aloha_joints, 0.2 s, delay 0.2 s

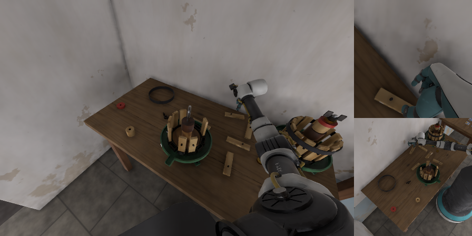R joints 30 50 65 29 -66 25, 496 -671 93, 0 0 -100, 75 -66 0, 29, tips 15 17 125, 15 77 126, 6 43 74, -10 41 66, -21 39 60. Torso joints 311. Base. Head -26 43. Camera 95 -43 632, 61 -32 -72, -44 -90 2
[0.531, 0.872, 1.142, 0.500, -1.148, 0.431, 0.30, 0.015, 0.017, 0.125, 0.015, 0.077, 0.126, 0.006, 0.043, 0.074, -0.010, 0.041, 0.066, -0.021, 0.039, 0.060, 0.311, 0.000, 0.000, 0.000, -0.453, 0.751]

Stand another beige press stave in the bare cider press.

[0.543, 0.747, 1.089, 0.394, -1.082, 0.427, 0.29, 0.015, 0.017, 0.125, 0.015, 0.076, 0.126, 0.006, 0.043, 0.074, -0.010, 0.041, 0.066, -0.021, 0.039, 0.059, 0.311, 0.000, 0.000, 0.000, -0.452, 0.752]
